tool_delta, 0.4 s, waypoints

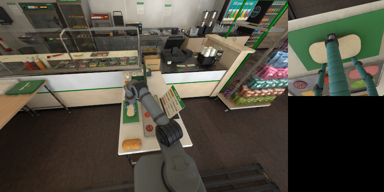R -125 816 615, 1 100 0, -61 1 79, 105. Camera 843, 0 71 71, 100 0 0

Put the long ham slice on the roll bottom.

R500500500500500500514
